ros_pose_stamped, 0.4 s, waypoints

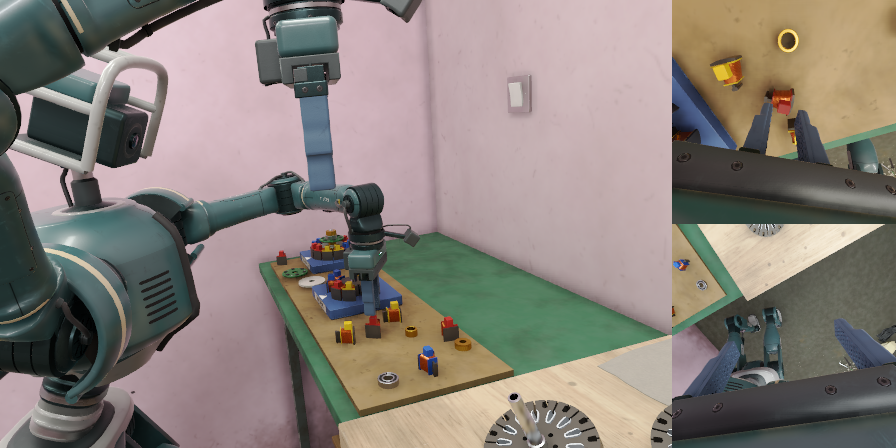R 385 -298 410, 0 0 -100, 0 -100 0, 110. L 453 164 77, 0 1 -100, -35 -94 0, 27. Base. Camera 389 -768 465, 1 97 -23, 99 -3 -10
right_pose: {position: {x: 0.3852, y: -0.2983, z: 0.4104}, orientation: {x: -1.000, y: 0.000, z: 0.000, w: 0.000}}
right_gripper: {position: 0.1100}
left_pose: {position: {x: 0.4526, y: 0.1642, z: 0.0767}, orientation: {x: -0.984, y: 0.176, z: 0.003, w: 0.003}}
left_gripper: {position: 0.0270}
base: {forward: 0.0000, left: 0.0000, turn_left: 0.000}

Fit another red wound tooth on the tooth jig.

right_pose: {position: {x: 0.3852, y: -0.2984, z: 0.4104}, orientation: {x: -1.000, y: 0.000, z: 0.000, w: 0.000}}
left_pose: {position: {x: 0.4524, y: 0.1650, z: 0.0546}, orientation: {x: -0.983, y: 0.181, z: -0.001, w: 0.001}}
base: {forward: -0.0003, left: 0.0002, turn_left: 0.000}
